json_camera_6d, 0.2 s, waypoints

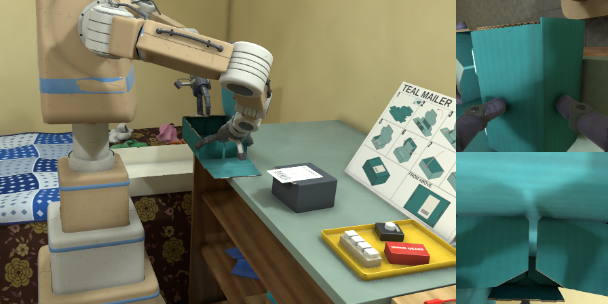R -14 -21 1451, -29 31 90, -94 6 -33, 126, tips 0 -82 141, 0 80 142. L -75 -121 1625, 17 91 -37, -26 40 88, 47, tips 0 31 146, 0 -32 147. Base. Camera 1336, 5 -94 -34
{"right": {"position": [-0.014, -0.021, 1.451], "rotation": [0.160, 0.949, -0.272, -0.942, 0.064, -0.329], "gripper": 0.126, "thumb": [0.000, -0.082, 0.141], "index": [0.000, 0.080, 0.142]}, "left": {"position": [-0.075, -0.121, 1.625], "rotation": [-0.950, 0.058, -0.306, -0.258, 0.405, 0.877], "gripper": 0.047, "thumb": [0.000, 0.031, 0.146], "index": [0.000, -0.032, 0.147]}, "base": [0.000, 0.000, 0.000]}

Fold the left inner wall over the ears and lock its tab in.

{"right": {"position": [-0.015, -0.020, 1.453], "rotation": [0.160, 0.948, -0.275, -0.943, 0.065, -0.326], "gripper": 0.126, "thumb": [0.000, -0.075, 0.144], "index": [0.000, 0.064, 0.148]}, "left": {"position": [-0.075, -0.115, 1.624], "rotation": [-0.950, 0.058, -0.306, -0.266, 0.356, 0.896], "gripper": 0.045, "thumb": [0.000, 0.030, 0.146], "index": [0.000, -0.031, 0.147]}, "base": [0.000, 0.000, 0.000]}
